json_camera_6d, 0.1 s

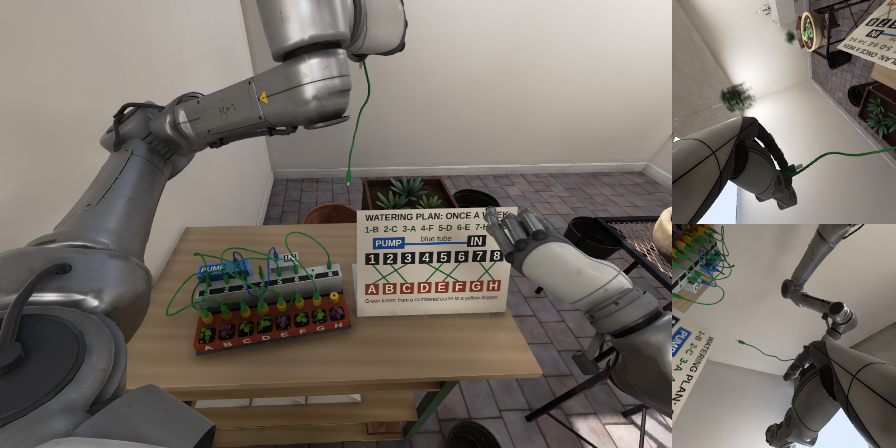R 282 0 436, 13 -60 79, -91 -38 -14, 44, tips 12 10 134, 16 92 136, 7 47 80, -11 43 71. L 41 -286 450, -17 -40 90, -97 20 -10, 0, tips 18 -39 122, 19 -61 124, 7 -49 67, -11 -47 60. Base. Head 24 42. Camera 715, 0 -74 -67
{"right": {"position": [0.282, 0.000, 0.436], "rotation": [-0.383, 0.706, 0.595, -0.914, -0.382, -0.136], "gripper": 0.044, "thumb": [0.012, 0.010, 0.134], "index": [0.016, 0.092, 0.136], "middle": [0.007, 0.047, 0.080], "ring": [-0.011, 0.043, 0.071]}, "left": {"position": [0.041, -0.286, 0.450], "rotation": [0.143, 0.896, 0.421, -0.974, 0.202, -0.099], "gripper": 0.000, "thumb": [0.018, -0.039, 0.122], "index": [0.019, -0.061, 0.124], "middle": [0.007, -0.049, 0.067], "ring": [-0.011, -0.047, 0.060]}, "base": [0.000, 0.000, 0.000], "head": [0.421, 0.732]}

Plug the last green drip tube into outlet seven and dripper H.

{"right": {"position": [0.245, -0.033, 0.451], "rotation": [-0.253, 0.801, 0.542, -0.965, -0.245, -0.089], "gripper": 0.031, "thumb": [0.014, 0.019, 0.134], "index": [0.016, 0.082, 0.136], "middle": [0.007, 0.047, 0.079], "ring": [-0.011, 0.043, 0.071]}, "left": {"position": [0.040, -0.286, 0.450], "rotation": [0.144, 0.896, 0.421, -0.974, 0.202, -0.098], "gripper": 0.000, "thumb": [0.020, -0.052, 0.117], "index": [0.021, -0.049, 0.117], "middle": [0.007, -0.049, 0.068], "ring": [-0.011, -0.047, 0.060]}, "base": [0.000, 0.000, 0.000], "head": [0.419, 0.732]}
